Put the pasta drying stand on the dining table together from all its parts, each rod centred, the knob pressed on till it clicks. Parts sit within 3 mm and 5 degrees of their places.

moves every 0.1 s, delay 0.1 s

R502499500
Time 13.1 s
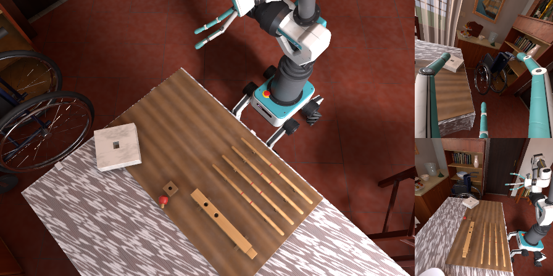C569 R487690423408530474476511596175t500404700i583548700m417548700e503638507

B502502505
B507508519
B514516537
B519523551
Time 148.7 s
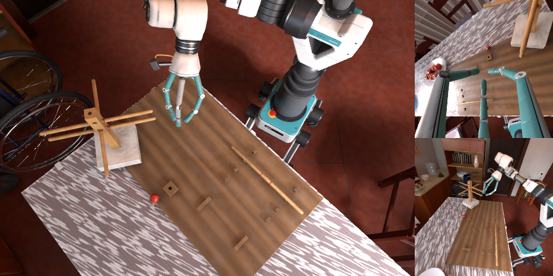C569 R486700341485581444512558581025t500481700i516510699m484509699e462672454

R569522478499510499500e505480448
R568524478499510499500
R568526479499511499500
R567528479499511499500
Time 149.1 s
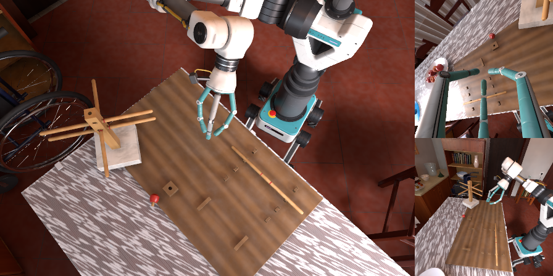C569 R507708334479581445521559578025t500481700i516510699m484509699e465665435

R566530479499511499500
R564532478499511499500e529485425
R563534478498511499500
R563535479498511499500
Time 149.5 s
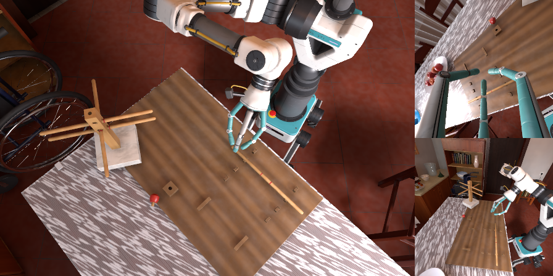C569 R528718328473580447532559574025t500481700i516510699m484509699e475659409

R562537479498511499500
R560539479499512500500
R558542478499512500500
R556545478499512500500e557517436
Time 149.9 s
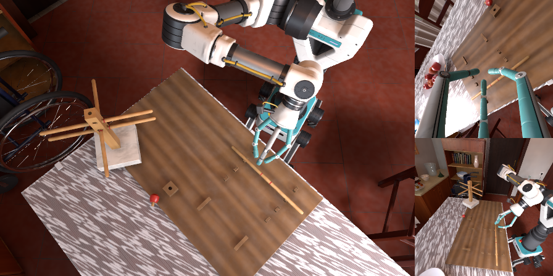C569 R547730321467580450541560568025t500481700i516510699m484509699e492660385

R552548478498512500500e557522443
R547551477498513500500e556528449
R537550479498513500500e547532459
R524546481498512500500e536531470
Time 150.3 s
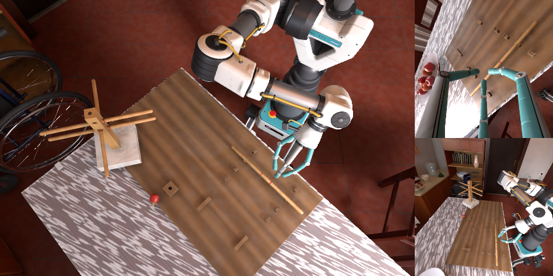C569 R563746314460579454551561561025t500481700i516510699m484509699e511668367

R512534486499509500500
hold
hold
hold
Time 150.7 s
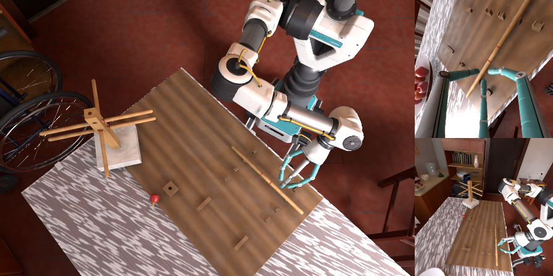C569 R567757310455579458556562555025t500481700i516510699m484509699e517674363

R501500500
hold
R500501500
R498505498
R495510496
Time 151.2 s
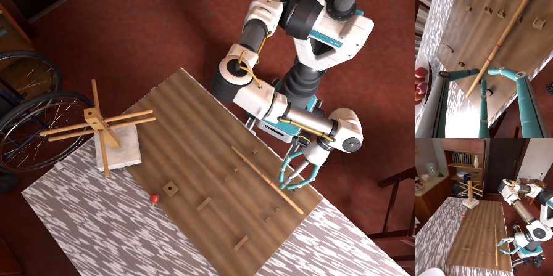C569 R567757310455579457556562555025t500481700i516510699m484509699e517674362

R494513495
R494514495499500500500
R495512495
R497509496
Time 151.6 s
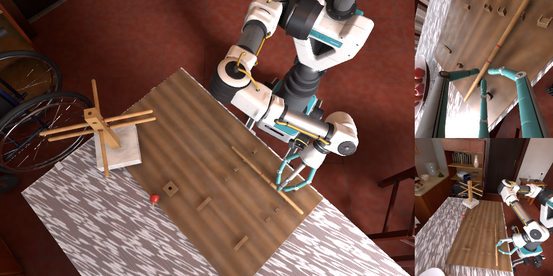C569 R565762308455579457556562555025t500481700i516510699m484509699e516677362

R498506498
hold
Rm500501500
R501500500
